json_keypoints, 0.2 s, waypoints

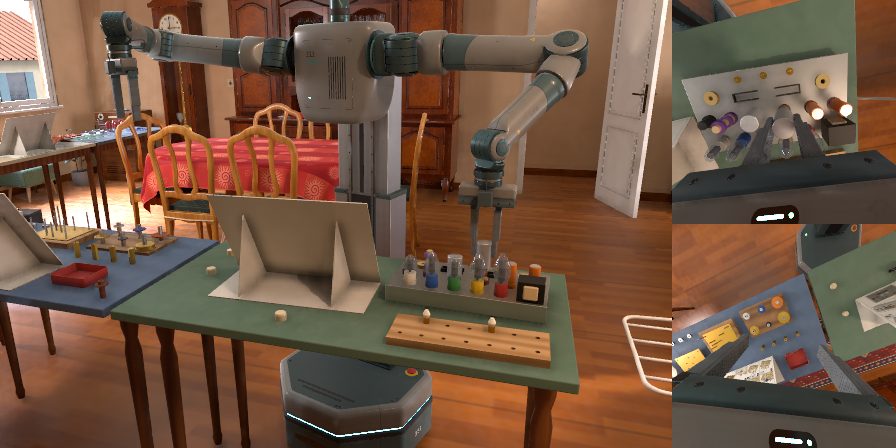R 518 -460 1237, 0 0 -100, 26 97 0, 128. L 287 583 931, 0 0 -100, -22 97 0, 36. Base. Camera 1522 1029 1394, -78 -56 -29, -58 81 -2
{"right": {"points": [518.7, -460.1, 1357.1, 499.1, -531.6, 1237.1, 537.5, -388.7, 1237.0]}, "left": {"points": [288.0, 583.6, 1050.8, 281.2, 610.9, 930.8, 293.8, 556.0, 930.8]}, "base": [0.0, 0.0, 0.000]}

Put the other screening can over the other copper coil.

{"right": {"points": [519.3, -460.1, 1356.9, 499.6, -531.4, 1236.8, 538.0, -388.5, 1236.9]}, "left": {"points": [288.2, 583.0, 1025.2, 282.8, 605.8, 905.3, 293.1, 560.6, 905.2]}}
